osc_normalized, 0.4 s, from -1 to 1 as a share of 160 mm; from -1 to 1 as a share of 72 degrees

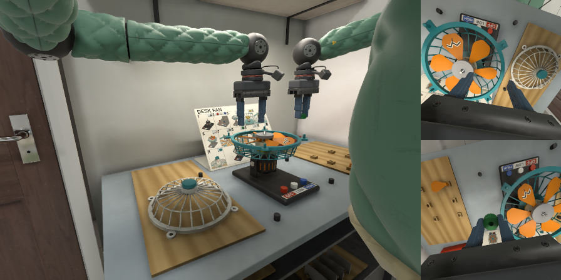R 664 -263 1031, 0 0 -100, -26 96 0, 30. L 631 -45 1031, -1 0 -100, -25 97 1, 74. Base. Camera 66 250 1139, 93 -26 -26, -28 -96 -3

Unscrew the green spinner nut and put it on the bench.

[0.002, -0.386, -0.579, 0.000, -0.001, -0.274, 0.70, 0.182, -0.383, -0.123, 0.000, 0.000, 0.000, -0.34, 0.000, 0.000, 0.000]
